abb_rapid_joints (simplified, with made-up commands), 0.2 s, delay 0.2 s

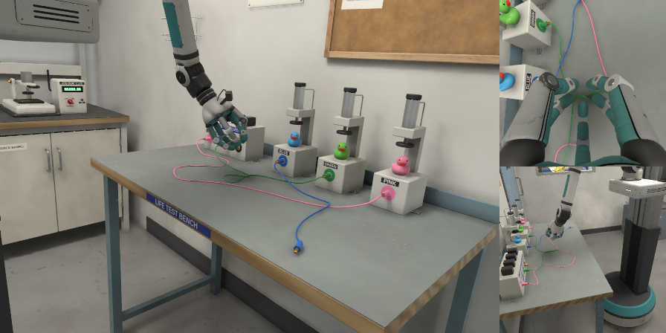R joints -9 63 96 -77 40 -33, 631 -67 130, 24 -60 -76, -28 71 -64, 31, tips 0 -23 146, 21 -7 146, 14 19 147, -13 19 147, -22 -7 146. Torso joints 895. Base. Camera -229 -748 358, 78 57 -27, 60 -79 7
MoveAbsJ [-9.1,63.2,95.6,-77.3,40.0,-32.8], v10, fine, tool0;
g_MoveTo 30.6;
Set_thumb [0.0,-23.1,146.1];
Set_index [21.3,-6.7,146.4];
Set_middle [14.0,19.0,146.8];
Set_ring [-13.3,19.1,146.7];
Set_little [-22.2,-7.2,146.3];
Set_torso [894.6];
Set_base [0.0,0.0,0.0];

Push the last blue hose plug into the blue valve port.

MoveAbsJ [0.3,65.0,92.6,-64.1,44.9,-32.7], v300, fine, tool0;
g_MoveTo 30.7;
Set_thumb [0.0,-23.2,146.1];
Set_index [20.9,-6.9,146.4];
Set_middle [14.0,19.2,146.8];
Set_ring [-13.2,19.0,146.6];
Set_little [-21.7,-6.5,146.3];
